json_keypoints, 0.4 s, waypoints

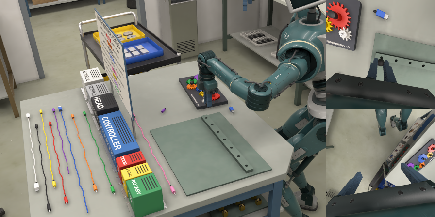R 355 -218 352, 0 0 -100, 0 100 0, 110. L 395 357 95, 0 0 -100, -65 76 0, 17. Base. Camera -63 1774 986, 37 -77 -52, -92 -38 -8
{"right": {"points": [354.7, -218.1, 471.6, 354.8, -283.1, 351.6, 354.8, -153.1, 351.6]}, "left": {"points": [394.9, 356.4, 214.9, 382.9, 370.8, 95.0, 406.9, 342.9, 94.9]}, "base": [0.0, 0.0, 0.000]}

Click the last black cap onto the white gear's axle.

{"right": {"points": [354.9, -218.2, 471.4, 354.9, -283.2, 351.3, 354.9, -153.2, 351.4]}, "left": {"points": [429.6, 271.0, 214.1, 423.4, 278.0, 94.0, 436.6, 262.7, 94.1]}, "base": [-0.2, -0.2, 0.000]}
